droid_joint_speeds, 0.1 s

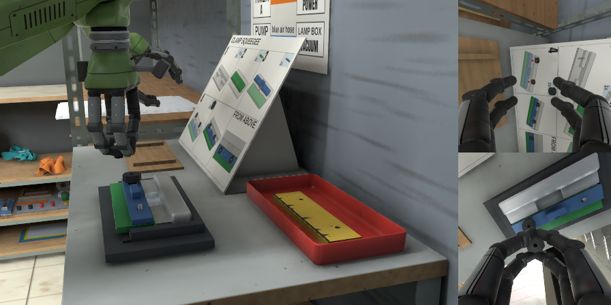R joints -24 -34 86 56 128 138 -91, 411 -49 974, 0 0 -100, -46 -89 0, 0, tips 20 -2 146, 18 8 146, -18 4 145, -18 -3 146. L joints 10 -24 44 99 154 89 -39, 559 279 1023, 69 12 -71, 72 -9 68, 55, tips 18 35 146, 18 -35 147, -18 -35 146, -18 35 147. Torso joints 796. Base. Camera 330 -816 1155, 32 91 -25, 94 -33 -2

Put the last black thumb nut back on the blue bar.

[0.60, -0.19, -0.01, 0.22, -0.06, 0.06, -2.58, 1.00, 0.000, 0.000, 0.000, 0.000, 0.000, 0.000, 0.000, 0.000, 0.000, 0.000, 0.000, 0.000, 0.00, 0.00, 0.00, 0.00, 0.00, -0.01, 0.00, 0.57, 0.000, 0.000, 0.000, 0.000, 0.000, 0.000, 0.000, 0.000, 0.000, 0.000, 0.000, 0.000, 0.003, 0.000, 0.000, 0.00]
